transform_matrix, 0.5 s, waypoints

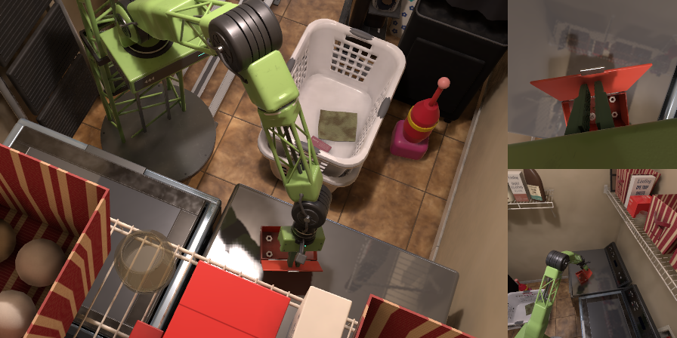R 931 -32 101, 26 -29 -92, -47 -87 15, 10. Base. Camera 1232 -455 1801, -32 26 -91, 54 84 5
matrix: 0.847 -0.466 0.256 0.931 -0.391 -0.873 -0.292 -0.032 0.360 0.147 -0.922 0.101; gripper: 0.010
base: 0.000 0.000 0.000

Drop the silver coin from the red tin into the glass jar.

matrix: 0.968 -0.241 0.066 0.889 -0.237 -0.970 -0.056 -0.006 0.078 0.039 -0.996 0.090; gripper: 0.030
